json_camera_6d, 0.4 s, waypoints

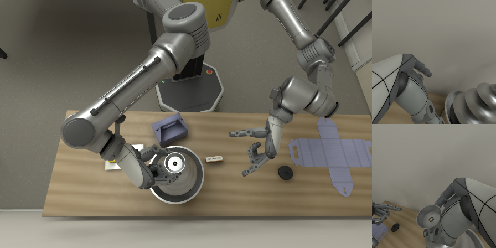R -32 108 521, 75 1 66, 25 92 -30, 22, tips 14 22 134, 17 73 135, 7 49 68, -11 46 60. L 159 88 597, -79 38 48, -27 -92 29, 73, tips 9 10 133, 16 -112 134, 7 -47 80, -11 -44 72. Camera 845, 4 -36 -93
{"right": {"position": [-0.032, 0.108, 0.521], "rotation": [0.608, -0.392, -0.690, 0.254, 0.920, -0.298], "gripper": 0.022, "thumb": [0.014, 0.022, 0.134], "index": [0.017, 0.073, 0.135], "middle": [0.007, 0.049, 0.068], "ring": [-0.011, 0.046, 0.060]}, "left": {"position": [0.159, 0.088, 0.597], "rotation": [-0.549, -0.100, -0.830, -0.268, -0.919, 0.288], "gripper": 0.073, "thumb": [0.009, 0.010, 0.133], "index": [0.016, -0.112, 0.134], "middle": [0.007, -0.047, 0.080], "ring": [-0.011, -0.044, 0.072]}}

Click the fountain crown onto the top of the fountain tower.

{"right": {"position": [-0.031, 0.111, 0.530], "rotation": [0.609, -0.392, -0.690, 0.254, 0.920, -0.298], "gripper": 0.007, "thumb": [0.015, 0.043, 0.129], "index": [0.019, 0.053, 0.129], "middle": [0.007, 0.049, 0.068], "ring": [-0.011, 0.046, 0.060]}, "left": {"position": [0.159, 0.088, 0.597], "rotation": [-0.549, -0.100, -0.830, -0.268, -0.919, 0.288], "gripper": 0.073, "thumb": [0.008, 0.010, 0.133], "index": [0.016, -0.112, 0.134], "middle": [0.007, -0.047, 0.080], "ring": [-0.011, -0.043, 0.071]}}
